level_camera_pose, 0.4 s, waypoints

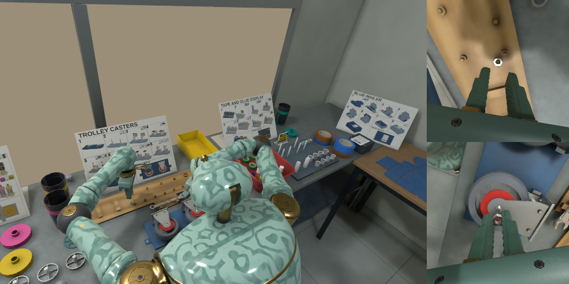R 22 828 708, 0 100 0, -92 0 38, 12. L -277 854 764, 0 100 0, 6 0 -100, 22. Base. Camera 926, 6 58 81, 99 -10 0
R506707427500600500408500538012 L431713441500600500506500400022 B500500500

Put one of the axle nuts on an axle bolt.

R506708427499600501411500454000
